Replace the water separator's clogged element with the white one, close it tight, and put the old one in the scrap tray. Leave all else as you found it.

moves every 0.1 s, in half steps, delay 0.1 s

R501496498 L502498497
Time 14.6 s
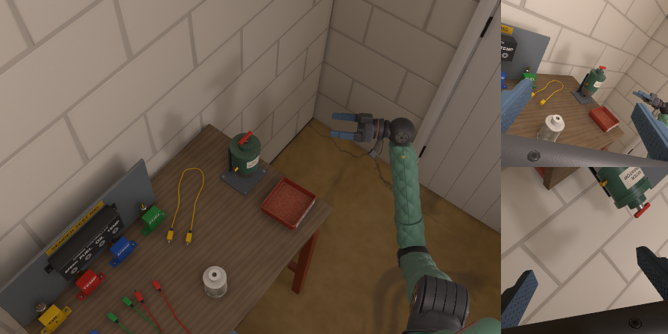C559 R568855503402507516482457411110e650955429 L480812323487507599595474514110e479915206

R501494498 L502494497
R502488497e497492500 L502488497e500494503
R502480497e498484499 L500482497e503488502
R501472496e498474499 L501474496e504480501
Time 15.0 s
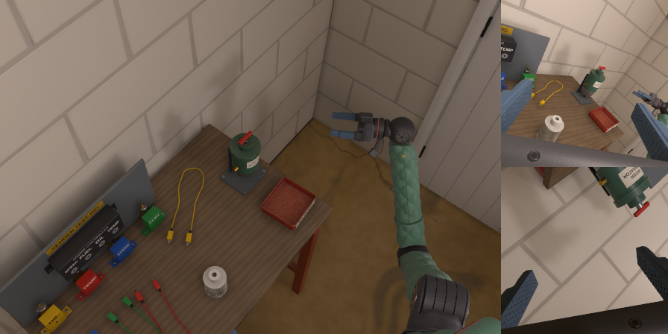C559 R568854503402507516482457411110e650954429 L480810323487507599595474514110e479914206

R501466496e498468499 L502466497e502472501
R501456498e499460502 L502458497e500464503
R501450498e499456504 L502452497e499458504
R501446498e500454507 L502446497e496454505
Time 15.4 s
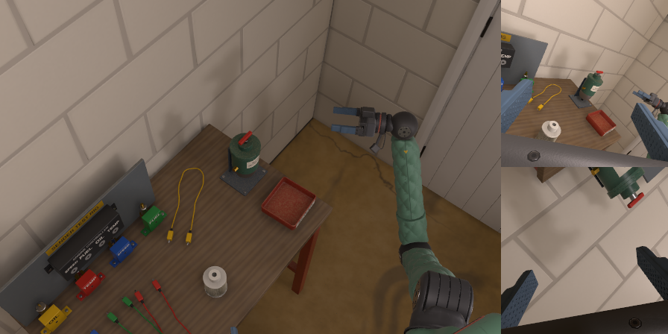C559 R568846503402507516482457411110e650947429 L480803323487507599595474514110e479908206

R501444498e500452507 L501444498e495452504
R502452497e499456502 L501454498e500458503
R502456497e498460499 L501458496e503464502
R502456497e497460500 L501458496e503466502
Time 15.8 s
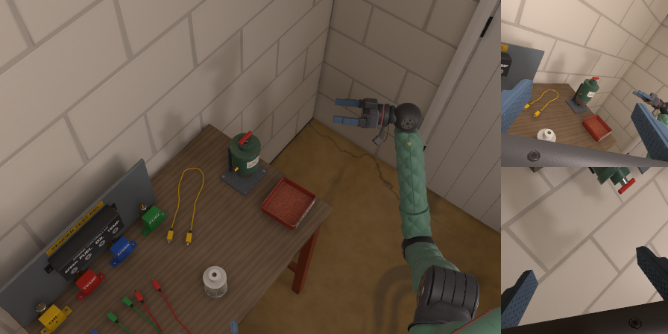C559 R568836503402507516482457411110e651937430 L480792323487507599595474514110e478897206

R501454498e499458502 L502456497e502462501
R501454498e499458502 L502456497e502460501
R502452497e499456502 L502454497e500460503
R501456496e498460499 L502456497e503464502
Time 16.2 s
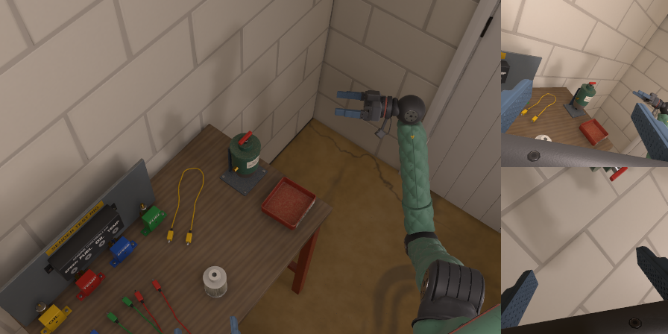C559 R568826503402507516482457411110e651928430 L480783323487507599595474514110e478888206

R501454496e497458500 L502456497e500462503
R502456497e497460500 L501458496e502464501
R501452498e498456503 L500454497e500460503
R501456498e500458500 L502456497e500462503
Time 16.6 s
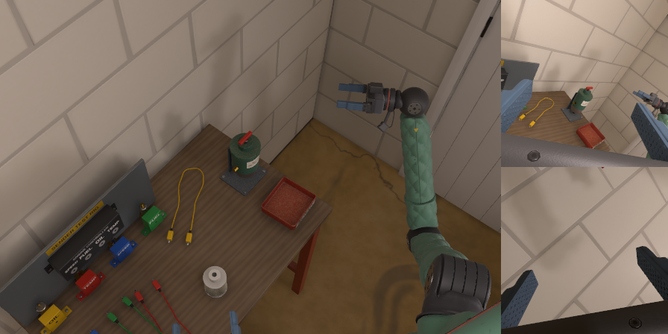C559 R568817503402507516482457411110e650918430 L480774323487507599595474514110e478879206

R502458497e498460499 L502458497e503464502
R502456497e497460500 L502456497e503462502
R502450497e498456503 L502452497e500458503
R502454497e499458502 L502456497e503462502
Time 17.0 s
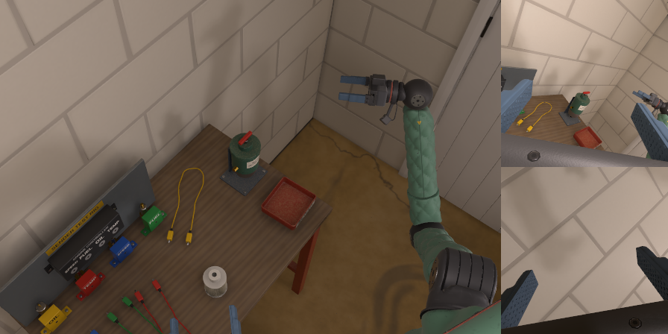C559 R568808503402507516482457411110e650909430 L480764323487507599595474514110e478870206

R502456497e499458502 L502458497e503464502
R501454498e499458502 L501456496e502462504
R501454498e497458500 L501456496e500462503
R501454496e499458502 L502454497e500460503
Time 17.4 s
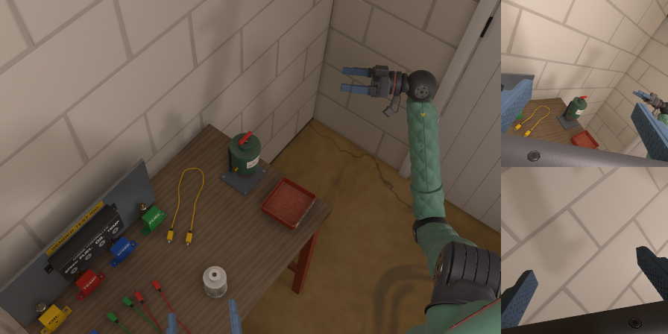C559 R568799503402507516482457411110e651900430 L480755323487507599595474514110e478860206

R501454496e497458500 L502456497e500462503
R502456497e497458500 L502456497e502462504
R502456497e497458500 L502456497e500462503
R502454497e499458502 L502456497e500462503
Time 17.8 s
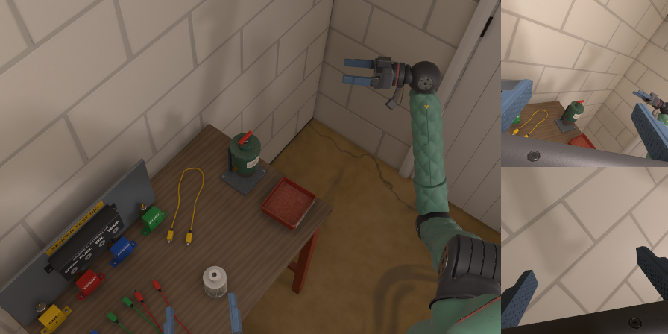C559 R568790503402507516482457411110e651891430 L480746323487507599595474514110e478851206

R502452497e498456503 L501456496e500462503
R502456497e497460500 L501458496e503464502
R502464497e496462495 L502464497e506468502
R501470498e498468493 L502470497e508476499
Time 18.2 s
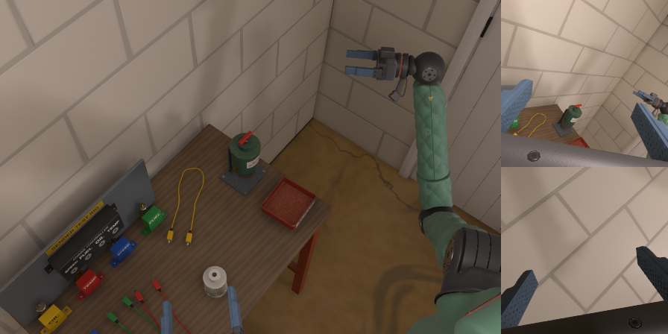C559 R568781503402507516482457411110e651882430 L480738323487507599595474514110e478842206

R501478498e498478496 L502480497e504484501
R501488496e497490500 L502488497
hold
hold
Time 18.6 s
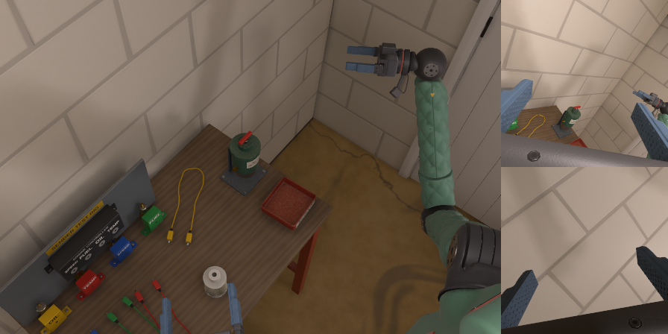C559 R568778503402507516482457411110e651877429 L480735323487507599595474514110e479838206

hold
R502494497
hold
R495502494498502496500
R477514488497504488500
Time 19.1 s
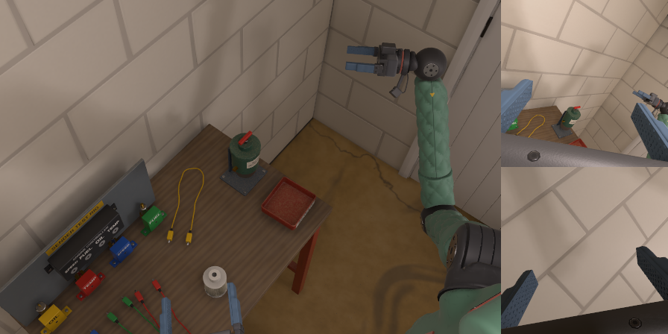C559 R568778503402507517482457412110e651877429 L480734324487507599595474514110e479838206

R458528483493504480495
R446538479489506472500
R440544477488508466491
R438544476486508465500
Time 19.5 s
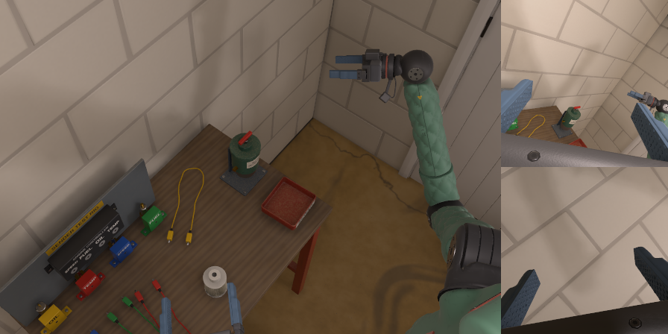C559 R557786500405526519471456415101e655874431 L480734324487507599595474514110e479838206

R436546475486508465497
R439544474487508468500
R439544474488508466497
R438544473486508465500
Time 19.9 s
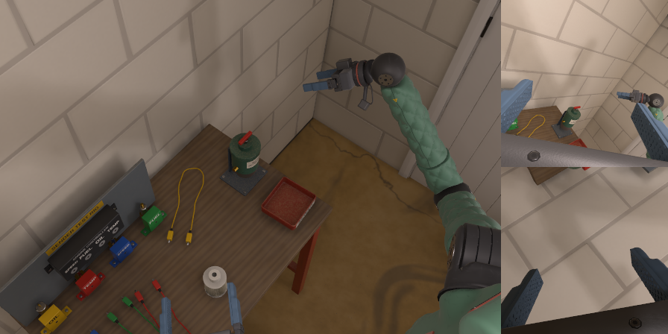C559 R543797495416551521454457422095e660865441 L480734324487507599595474514110e479838206

R440542473487508468497e480440563
R440542473487508468500e472438564
R442542474488508466496e468432566
R440542473486508465500
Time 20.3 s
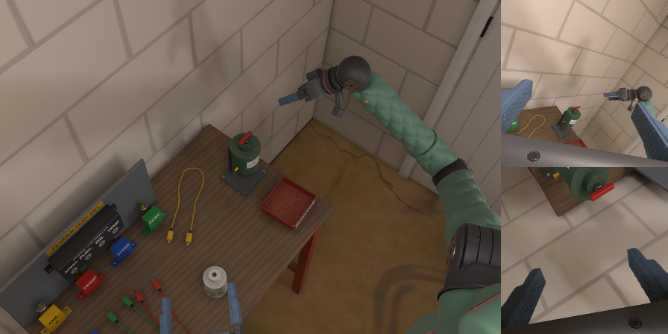C559 R529807490434572520439463430088e657853453 L480734324487507599595474514110e479838206

R442542471485508466497
R443540472487506468500
R443538472487506468497e441420558
R448534473488506469500e447406557
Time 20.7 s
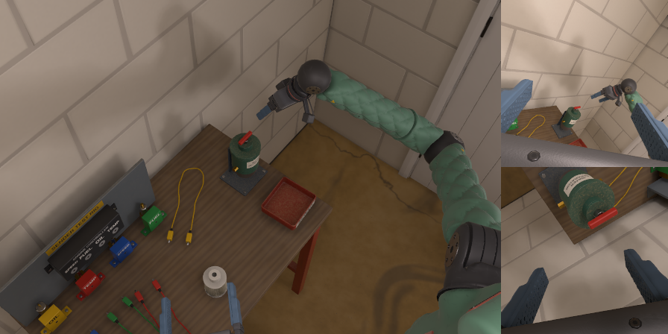C559 R516818485456588514427474437082e648838467 L480734324487507599595474514110e479838206

R452532477489506472496e444412551
R457530480489508474500e424462525
R458528479491506476500e400520497 L504496495
R452528474489506474497
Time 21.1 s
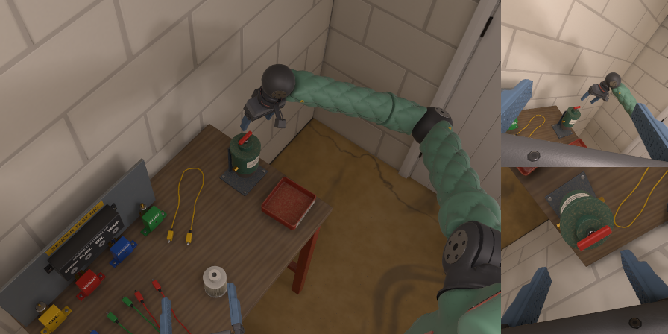C559 R505826481477597509419486443078e637822477 L480734323487507599595474514110e479838206

R448532473488506473500e392508494
R454528475489506474500e410482503
R469516482494504481500e435474506
R482508487496502489500e458482503
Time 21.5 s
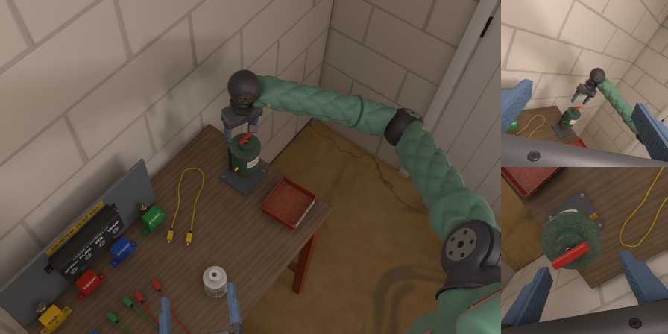C559 R495833476497600502415498448075e617823476 L480734324487507599595473514110e479838206

hold
hold
hold
hold
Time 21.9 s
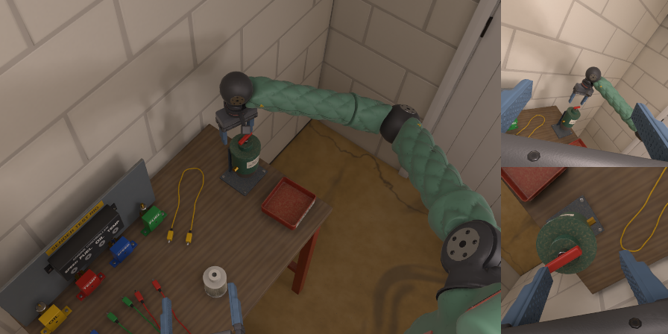C559 R493834475500600500415500448075e613820477 L481734323487507599595474514110e479837206

hold
hold
R502494494
hold
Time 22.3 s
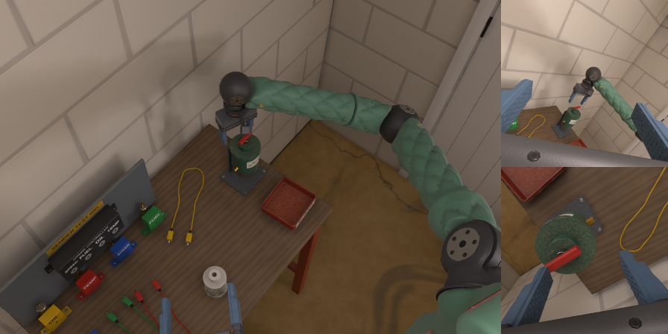C559 R493834475500600500415500448075e613820477 L480734323487507599595473514110e479838206

hold
hold
hold
R508508486e498492503
R512520474e510480510
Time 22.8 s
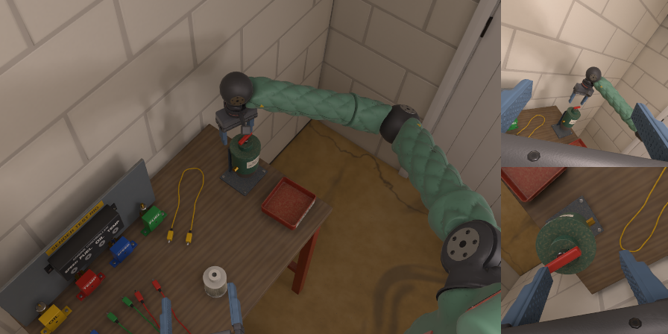C559 R493834475500600500415500448075e613820477 L480734323487507599595474514110e479837206

R512528477e512476511
R510534483500502500500e508478509
R507530490e500492503
R502520497e494506498
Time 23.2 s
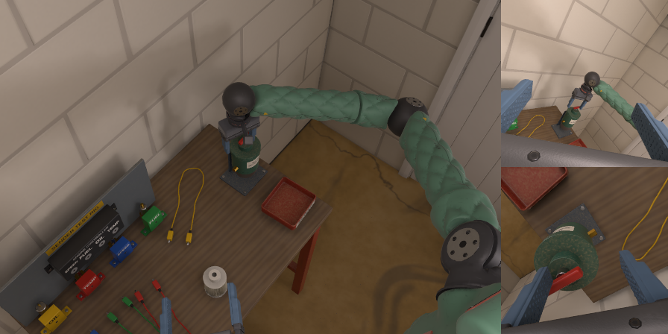C559 R495840471500600500414500448075e618814480 L480734323487507599595474514110e479837206

R506510512500506500500
R511500528500512500500
R502496544500514500500
R483494550500514500500
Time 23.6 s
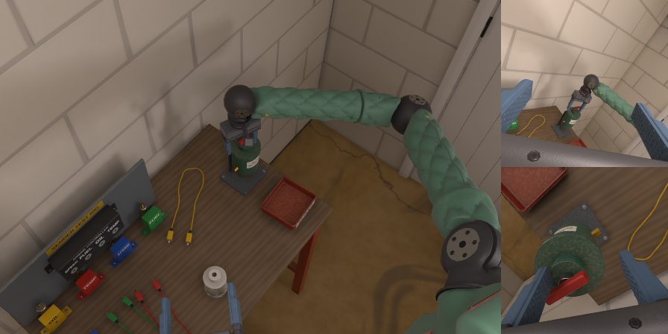C559 R496844474500600500412500453075e621813480 L480734324487507599595473514110e479838206

R454496535502514501500
R433496512502514501500e416516485
R440496473500514500500e428504489
R465496444502514501500e450506490
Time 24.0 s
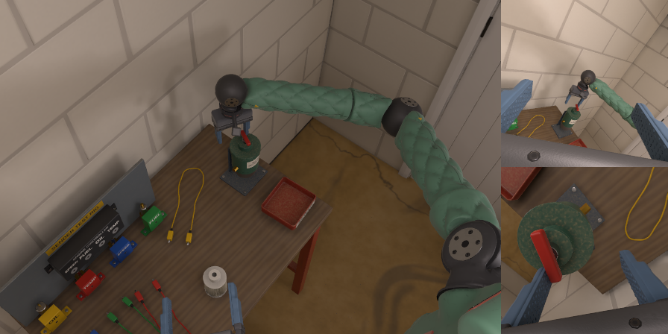C559 R488844482500600500407500462076e611814479 L480734324487507599595474514110e479838206

R508494436502514501500
R548494449502516501500
R570494490500516500500
R567494531499514502500
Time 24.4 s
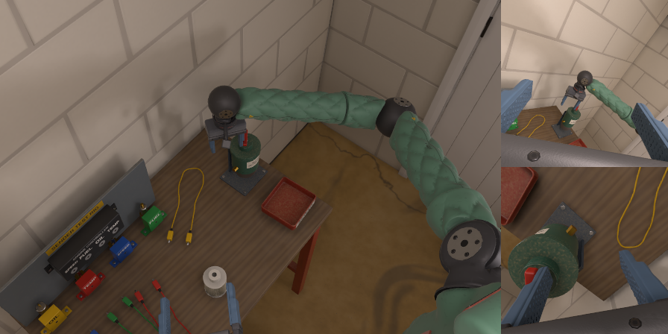C559 R487844471500600501404501473075e612814479 L480734323487507599595473514110e479837206

R533496562499514502500
R495498574498516499500
R453498552500516497500
R431496518501514498500
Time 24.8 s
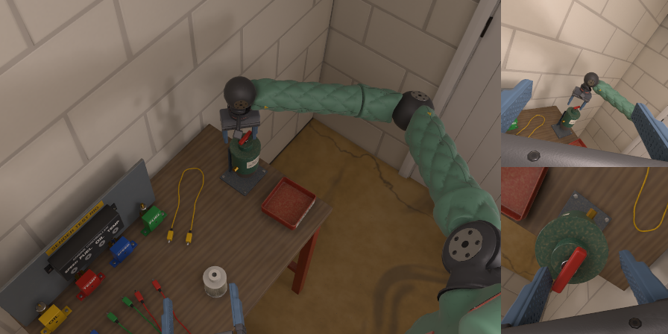C559 R494843481500600500401500484075e619810481 L481734323487507599595474514110e479837206

R439496474502514501500
R463494442502514501500e451512488
R509494434502514501500e495490504
R548492449502514501500e534484511
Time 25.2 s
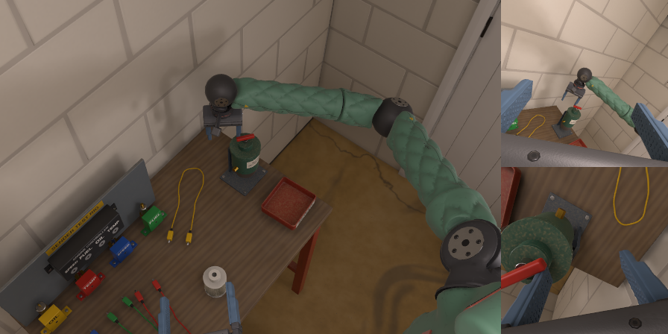C559 R482844480501600500400501495075e607814479 L480735324487507599595473514110e479838206

R571494486499516502500
R568494526499516502500
R540496560498516499500
R499498574500514497500
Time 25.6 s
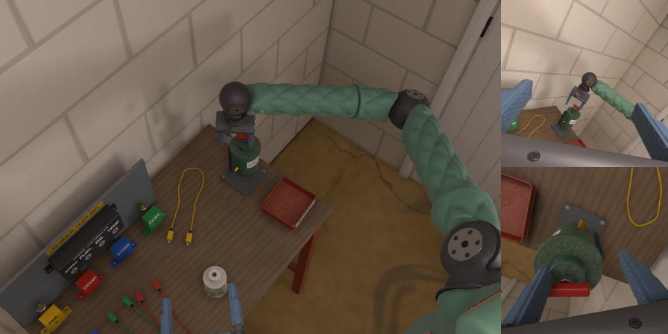C559 R494843476499600501400499506074e620808482 L481734323487507599595474514110e479837206

R457498553501514498500
R434496521500514500500
R438496476502514501497
R461494443502514501500
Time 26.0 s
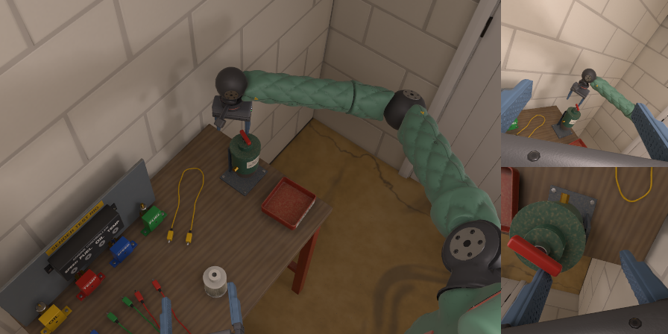C559 R488843488500600500401501517076e612809481 L480734324487507599595474514110e479838206

R508494433502516501500
R547494448502516501500
R568494486500514500500
R569494525498514499500
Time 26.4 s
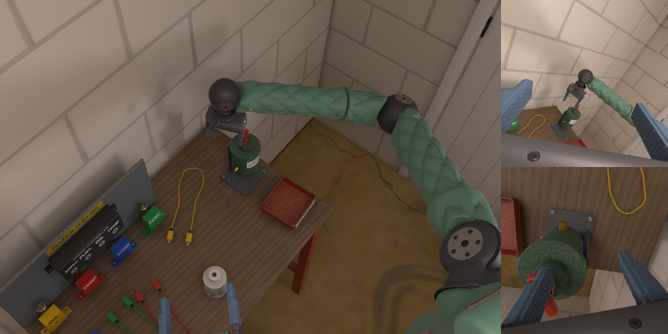C559 R487843477500600501404500528073e612811480 L480734323487507599595473514110e479837206

R541496558498516499500
R505498574500516500500
R462498554500514500500
R436496525500514500500
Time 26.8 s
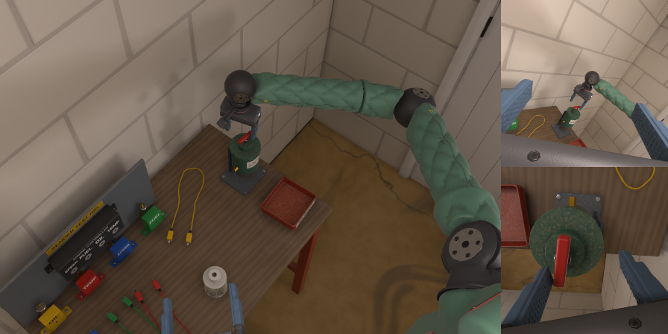C559 R495843487500600500408500539074e620807482 L481734323487507599595474514110e479838206

R438496479500514500500
R461494446502514501500
R505492434502514501500
R545492444502514501500
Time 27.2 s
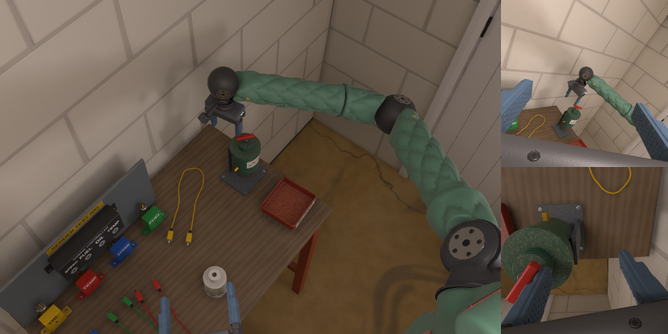C559 R484843486501600500412501548073e609812479 L480735324487507599595473514110e479838206

R570494480502516501500
R573494523500516500500
R547496558498516499500
R509498572498514499500
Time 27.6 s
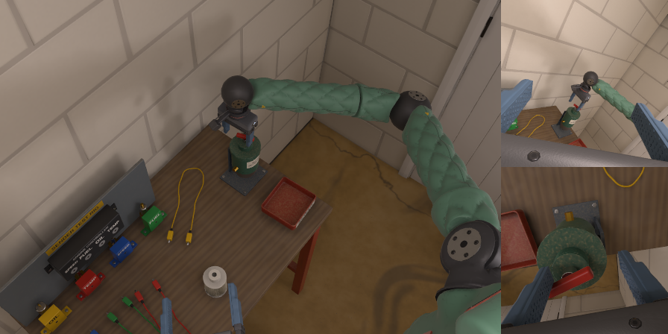C559 R495842481500600501418499558073e621809482 L481734323487507599595474514110e479837206

R465498556500514500500
R438496526500514500500
R440496483500514500500
R461494448503514500500
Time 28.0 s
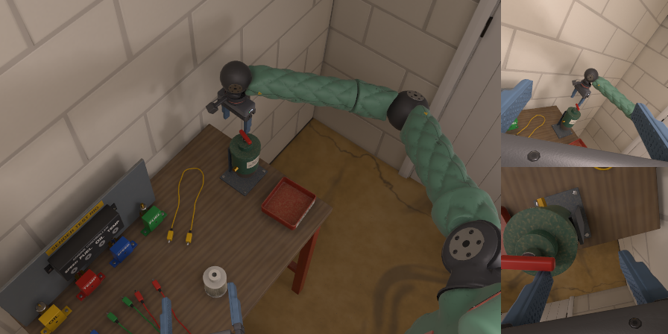C559 R491842493500600500425500566074e615810481 L480734324487507599595474514110e479838206

R497494440502514501500
R527494450502514501500
R537494470500510500500
R533494482
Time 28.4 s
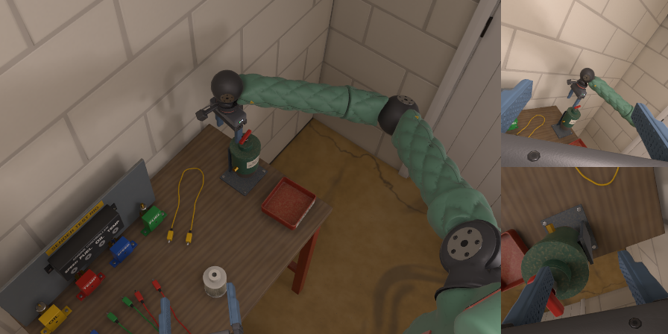C559 R488842483500600501433500574073e613813480 L480734323487507599595473514110e479837206

R520496493
R512498497
hold
hold
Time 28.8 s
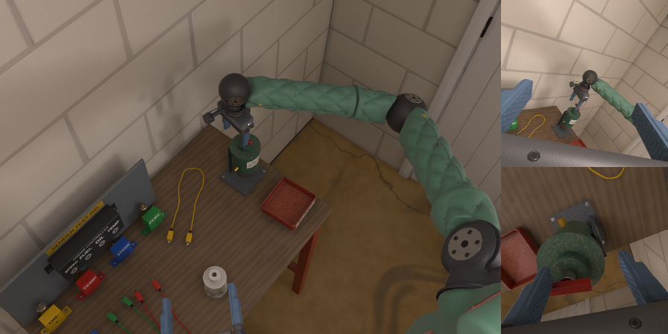C559 R492842481500600500434500575073e617811480 L480734323487507599595474514110e479838206

hold
hold
R510496487502502501500
R518498476502504501500
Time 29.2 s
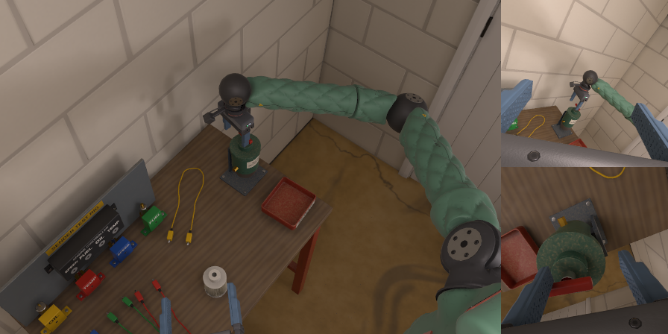C559 R493842481500600500434500575073e617811481 L480734323487507599595474514110e479837206

R522500477500504500500
R524502485
R523502500 L501498496
R520500510
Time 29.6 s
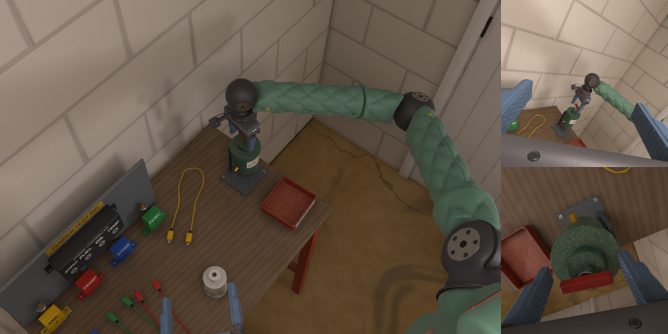C559 R497843478500600500436500577073e622810481 L480734323487507599595474514110e479837206

R513498510
R508498503
hold
hold
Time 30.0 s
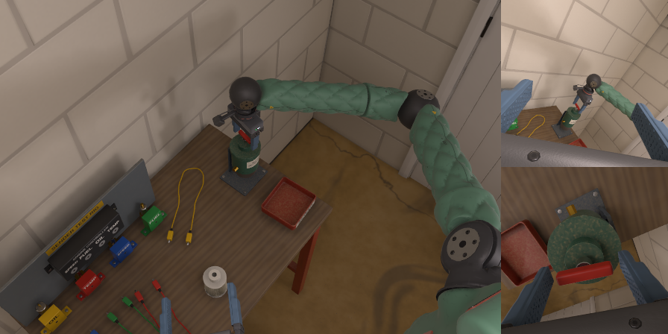C559 R499844480500600500436500577073e625809482 L480734323487507599595474514110e479838206

R502496497500500500460
R502496497500500500460
R503496500500500500460
R501496498500500500460
R502496497502494501490
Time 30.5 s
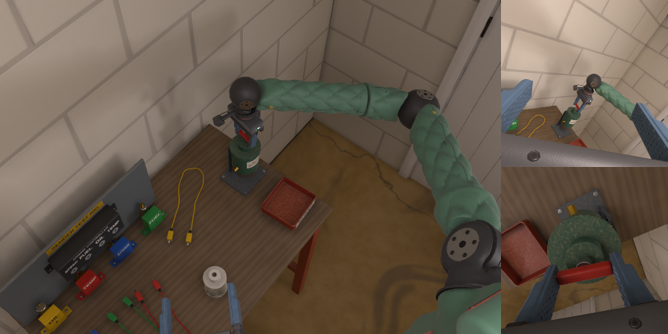C559 R499844480500600500436500577055e625809482 L480734323487507599595474514110e479838206

R502494497500470500490
R504492498500444500490
R502492497500420500500
R502490497500406500500
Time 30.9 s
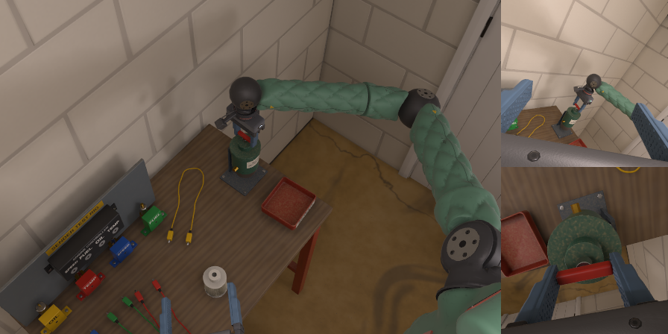C559 R499844480500600500421500562055e625808482 L480734324487507599595474514110e479838206

R502490497500400500500
R502488497500400500500
R504488498500400500500
R504488498500402500500
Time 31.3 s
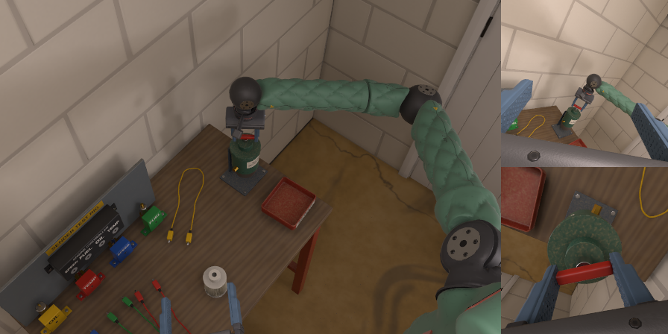C559 R499844480500600500400500493055e625805483 L480734324487507599595474514110e479838206

R504488498500402500500
R504488498500400500500
R504488498500400500500
R504488498501402498500
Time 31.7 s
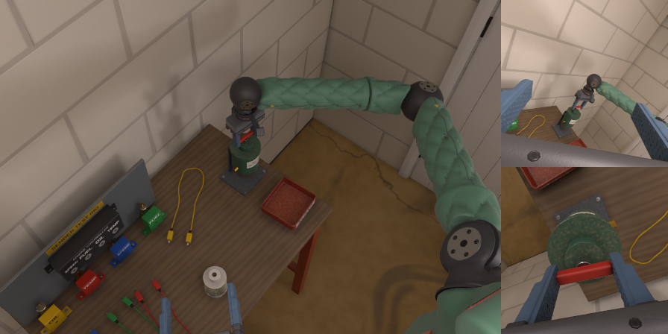C559 R499844480500600500431500427055e626802484 L480734323487507599595474514110e479838206

R502492497501402498500
R500496497500404500500
R498494499500420500500
R501494498500436500500
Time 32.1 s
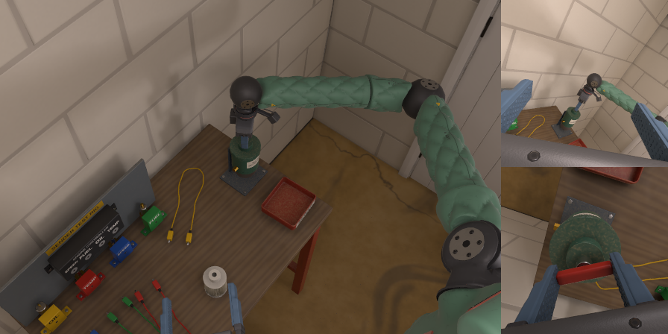C559 R500842480500600501498501400055e626800484 L481734323487507599595474514110e479838206

R502494497500464500500
R502494497500488500500
hold
hold
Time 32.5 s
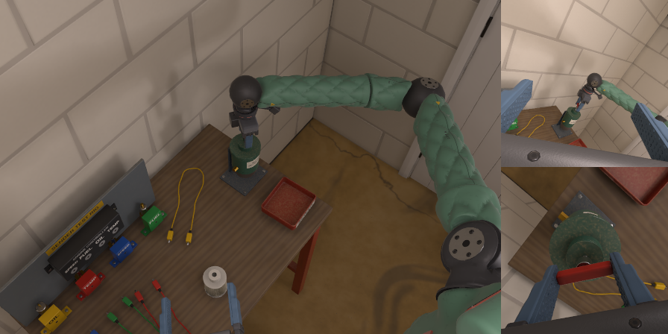C559 R499842480500600500528500404055e626799484 L480734323487507599595474514110e479838206

hold
hold
R502476497 L504510515499502502500
R504454498 L508524536496502502496
R504440501 L511538558492504504500
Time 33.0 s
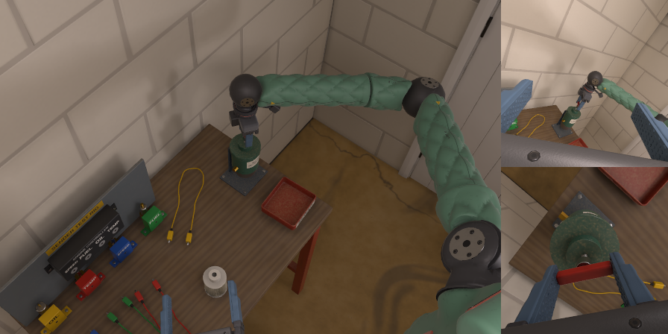C559 R500839480500600501528500404055e626799485 L481736326488508599596474514110e479838207

R509438502500498500500 L511548576489506504494
R522452511504494501500 L511556586488506503500
R537470520509488502500 L512560587488506503497
R544482525513478502500 L517560588486508505500
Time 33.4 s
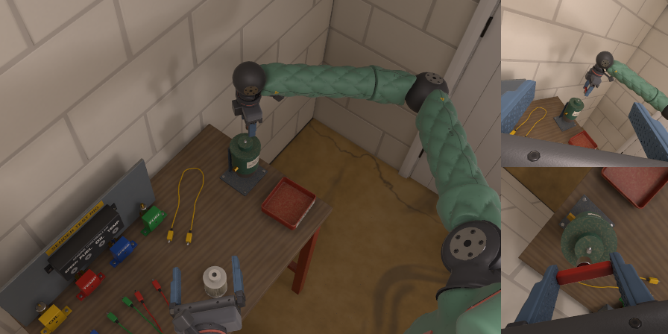C559 R503829482500600503531503405055e627795485 L482748344492516598597478512101e478840216

R542490527518472503500 L515558586488506506500
R541496526519470504500 L513556585489506504500
R542498527519468504500 L511560588488506503495
R540498527519470504500 L512558587486506505500
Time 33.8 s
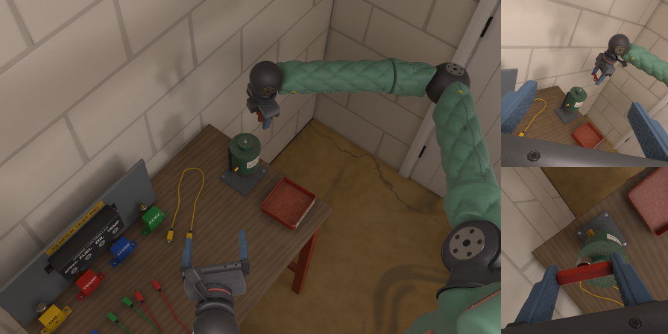C559 R512828488495599515550515415055e639786486 L485761364496525597598482508096e478842228

R540500527519470504500 L512558587486506505497
R541498526519468504500 L512558587489506504500
R541498526519468504500 L512558587489508504500
R541496526522470504500 L512558587488508503500
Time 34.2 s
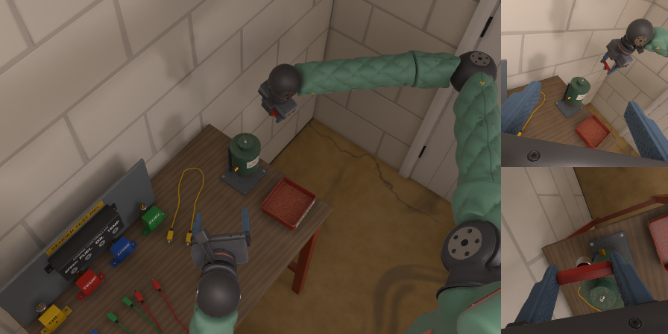C559 R520829495487595527568528432055e652774485 L488775384500534594599486505093e478843240

R538498523519470504500 L512556584488506503495
R539498524519468504500 L511558586488506506500
R539498524519470504500 L511556586488506506500
R539498524519470504500 L512556587489506504500
